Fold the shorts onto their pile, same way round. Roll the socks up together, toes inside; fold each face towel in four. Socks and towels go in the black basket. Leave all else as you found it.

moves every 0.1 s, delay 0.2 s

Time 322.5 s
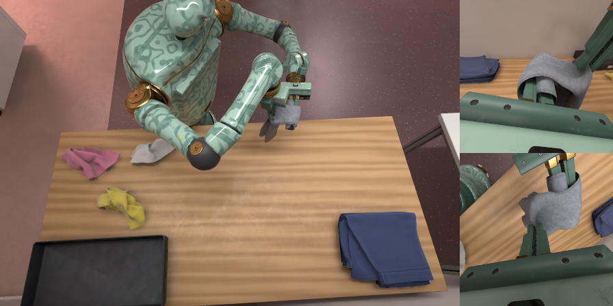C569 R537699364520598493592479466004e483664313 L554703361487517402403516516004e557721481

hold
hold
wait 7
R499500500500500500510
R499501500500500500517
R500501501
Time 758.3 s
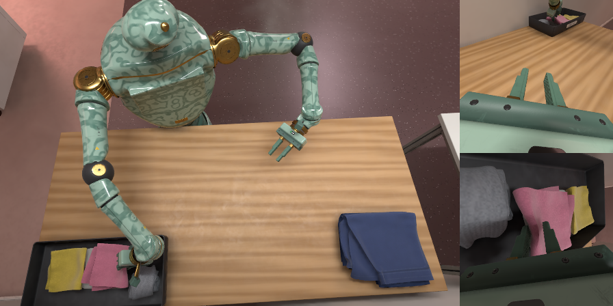C569 R402761237438573471425434495024e395697309 L541736336435534432433516573030e570700444

R514480507
R514479508
R510486506
R503495503
hold
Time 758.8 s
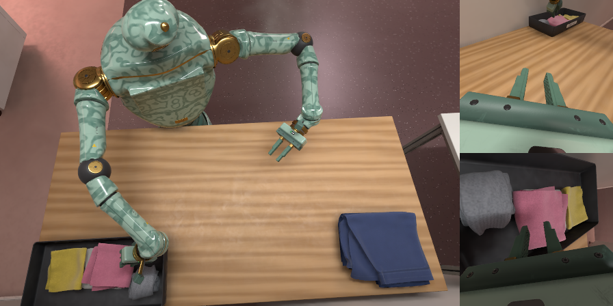C569 R408752240438573470425434495027e395690309 L541736336435534432433516573030e570700444

hold
hold
hold
R499493501500500496500
R497486503500500492507
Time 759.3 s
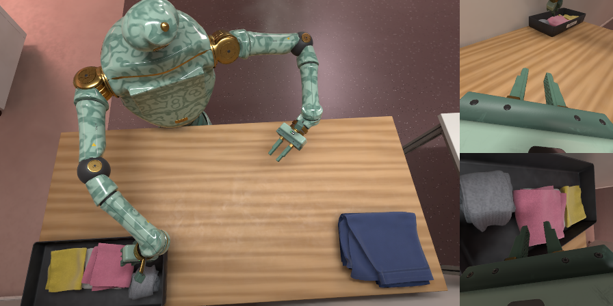C569 R408751241438573471425434495027e395690309 L541736336435534432433516573030e570700444

R493479504501500488500
R490477505501500486509
R488478505501500485500
R486480504501500484505
R483481503501500484500
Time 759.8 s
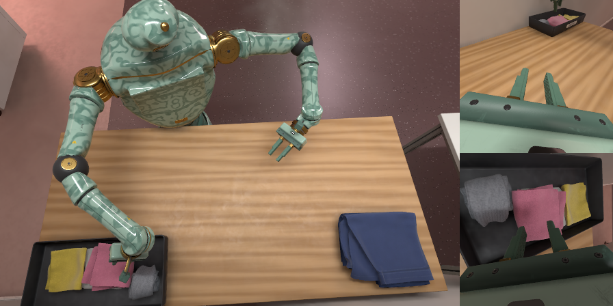C569 R405742243452583471414449495039e382682307 L541736336435534432433516573030e570700444

R480483503501500484504
R478485503501500484500
R477487502501500485500
R479491502501500488500
R485495501501500492500
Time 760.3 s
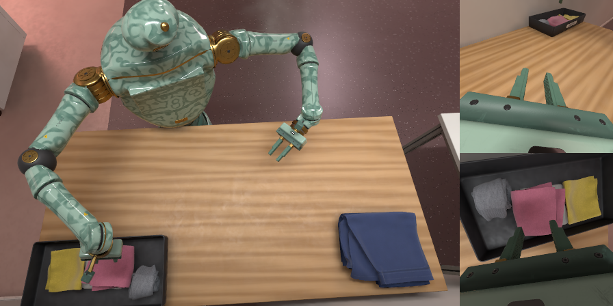C569 R396734244478594473403476494048e359678311 L541736336435534432433516573030e570700444

R492497500
R498499500500500499503
R500499501
hold
hold
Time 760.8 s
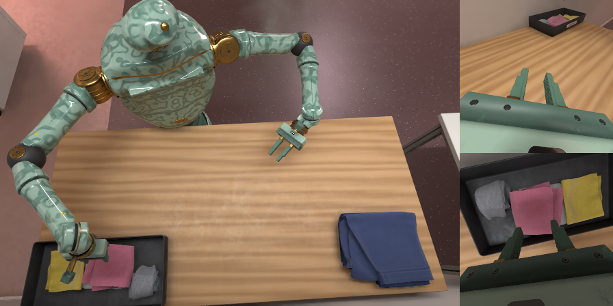C569 R390732244488596473401486494051e350679314 L541736336435534432433516573030e570700444

hold
R498499510500500499500 L500500500500500500504
R497498522500499498506 L500499500500500500511
R495497533500498498500 L499499501
R494496541501497498504 L499499501500500500507
R494496544501497497500
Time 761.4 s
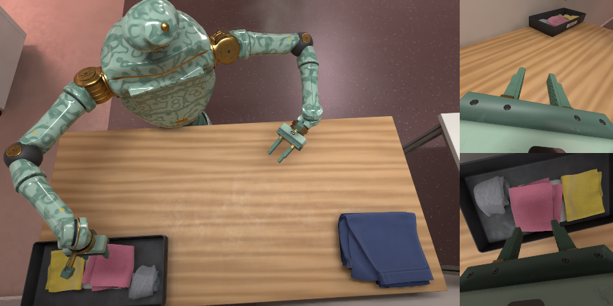C569 R390731249489596473401487493057e346679316 L541736336435534432433516573041e570700444

R494497544501498497505 L500500501500500500508
R494497545501498497500
R494497545501497497504 L500499500500500500507
R494497545501497497500 L500499500
R494496545502497497504 L500500500500500500507
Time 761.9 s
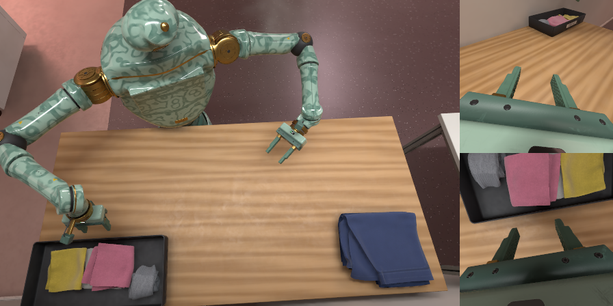C569 R387730271495596473401492489066e329680327 L541736336435534432433516573056e570700444

R494496545502498498500
R495497545501498498505 L500499501500500500507
R495497546501497497500
R494497544501497497500 L500499500500500500503
R495497535501498498500 L499500500
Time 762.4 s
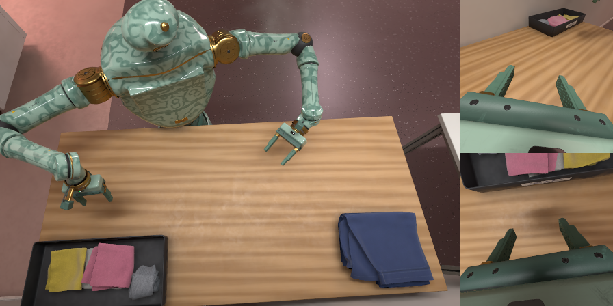C569 R383728294501596473401496484079e318683340 L541736336435534433433516573077e570700444

R497498523501499499500
R498499512
R499500505
hold
hold
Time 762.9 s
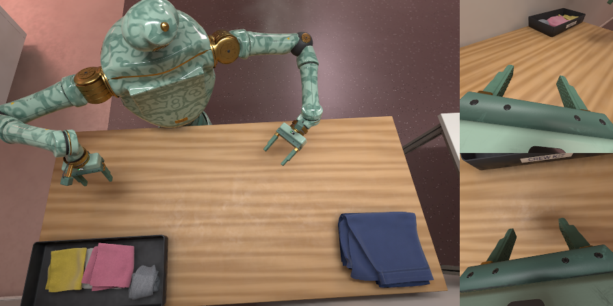C569 R381726310505596474402500480079e312685350 L541736336434534433433516573080e570700444

hold
hold
hold
hold
hold
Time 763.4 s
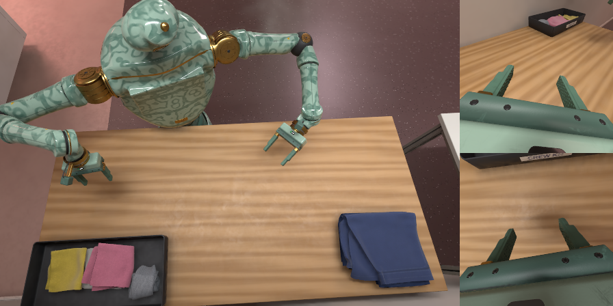C569 R381727310505597474402500480079e312685350 L541736336435534433433516573080e570700444

hold
hold
hold
hold
hold
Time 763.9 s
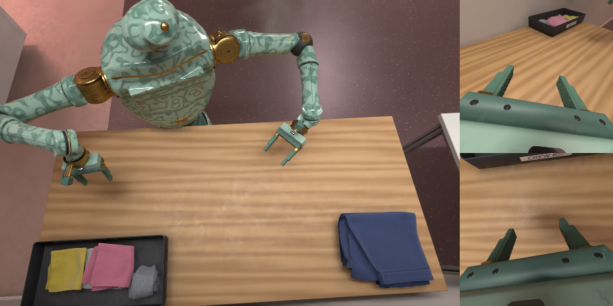C569 R381727310505597474402500480079e312685350 L541736336435534433433516573080e570700444

done
